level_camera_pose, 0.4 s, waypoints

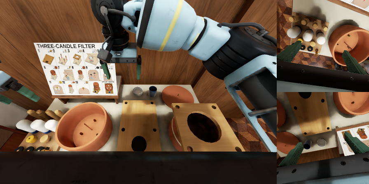R -61 248 287, 0 100 0, -100 0 0, 110. L -469 305 209, 9 100 0, 99 -9 5, 110. Base. Head 0 51. Camera 559, 0 78 63, 100 0 0
R485562322500600500400500500110 L383576302509600500599491505110 B500500500 E500500

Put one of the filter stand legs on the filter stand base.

L387577308501600501600499499110
